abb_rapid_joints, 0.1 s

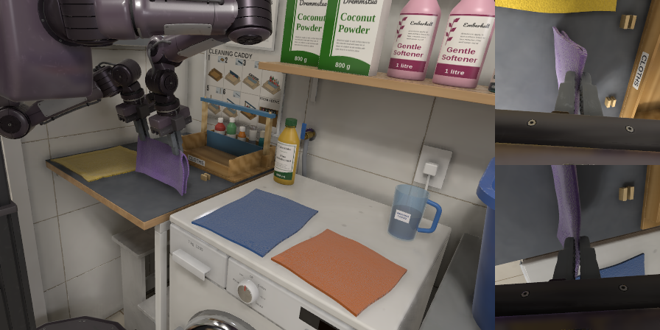R joints 98 44 -116 137 -72 -26 92, 347 -153 991, 26 -1 -96, 96 -4 26, 5. L joints -5 4 -36 126 -28 -109 149, 352 16 992, 27 0 -96, 96 -4 27, 6. Torso joints 835. Base. Camera -294 -907 1321, 74 57 -35, 63 -77 8
T_ROB_R: MoveAbsJ [98.1,44.1,-115.8,136.5,-72.1,-25.6,91.9], vmax, fine, tool0;
T_ROB_R: g_MoveTo 5.2;
T_ROB_L: MoveAbsJ [-4.7,3.5,-36.1,126.0,-27.6,-109.3,149.4], vmax, fine, tool0;
T_ROB_L: g_MoveTo 5.7;
Set_torso [834.6];
Set_base [0.0,0.0,0.0];

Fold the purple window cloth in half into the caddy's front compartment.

T_ROB_R: MoveAbsJ [99.1,42.8,-114.2,134.1,-72.3,-24.9,90.2], vmax, fine, tool0;
T_ROB_R: g_MoveTo 6.9;
T_ROB_L: MoveAbsJ [-2.7,3.2,-34.0,125.6,-27.2,-108.8,147.9], vmax, fine, tool0;
T_ROB_L: g_MoveTo 7.4;
Set_base [0.1,0.1,0.0];
